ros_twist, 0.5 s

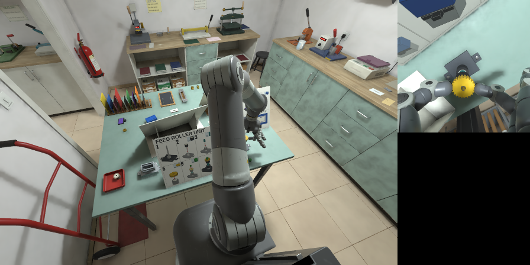R 472 -347 104, -2 -3 -100, -64 -76 4, 37, tips 0 -31 158, 30 112 168, 0 28 160, -30 115 165. Base. Head -20 50. Camera 13 130 865, 60 -22 -77, -34 -94 0

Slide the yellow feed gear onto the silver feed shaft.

twist: {linear: {x: 0.000, y: -0.001, z: -0.004}, angular: {x: 0.00, y: 0.00, z: 0.00}}
gripper: {position: 0.022}
thumb: {thumb_x: 0.000, thumb_y: 0.002, thumb_z: -0.001}
index: {index_x: 0.000, index_y: 0.000, index_z: 0.000}
middle: {middle_x: 0.000, middle_y: 0.000, middle_z: 0.002}
ring: {ring_x: 0.000, ring_y: 0.000, ring_z: 0.000}
cmd_vel: {linear: {x: 0.000, y: 0.000}, angular: {z: 0.000}}
head: {pan: 0.00, tilt: 0.00}
